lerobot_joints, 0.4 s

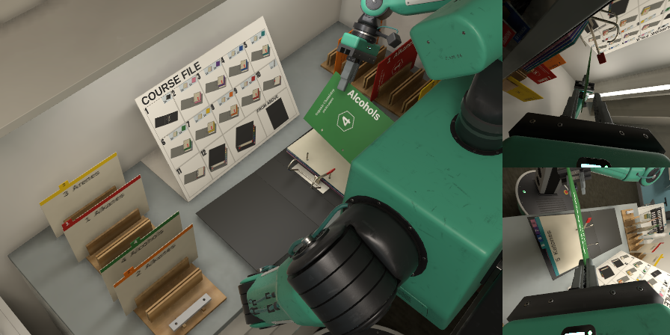R joints 69 72 -92 102 124 -63 17, 478 -330 1054, -15 65 -75, 14 76 63, 2. L joints 25 -4 -119 77 -83 -91 68, 286 -206 948, 84 -44 30, 15 74 65, 28. Torso joints 835. Base. Camera -86 574 2086, 42 -43 -79, -72 -70 0
{"right_j1.pos": 68.6, "right_j2.pos": 72.3, "right_j3.pos": -91.7, "right_j4.pos": 101.5, "right_j5.pos": 123.7, "right_j6.pos": -62.9, "right_j7.pos": 17.5, "right_grip.pos": 2, "left_j1.pos": 25.1, "left_j2.pos": -3.7, "left_j3.pos": -118.7, "left_j4.pos": 77.4, "left_j5.pos": -83.3, "left_j6.pos": -91.3, "left_j7.pos": 67.8, "left_grip.pos": 26, "t1.pos": 835.2, "forward.pos": 0.0, "left.pos": 0.0, "turn_left.pos": 0.0}

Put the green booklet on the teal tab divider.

{"right_j1.pos": 66.1, "right_j2.pos": 69.9, "right_j3.pos": -92.0, "right_j4.pos": 99.9, "right_j5.pos": 123.3, "right_j6.pos": -59.4, "right_j7.pos": 16.8, "right_grip.pos": 0, "left_j1.pos": 26.1, "left_j2.pos": -4.7, "left_j3.pos": -117.4, "left_j4.pos": 76.4, "left_j5.pos": -82.6, "left_j6.pos": -89.9, "left_j7.pos": 68.7, "left_grip.pos": 26, "t1.pos": 835.3, "forward.pos": 0.1, "left.pos": 0.0, "turn_left.pos": 0.0}
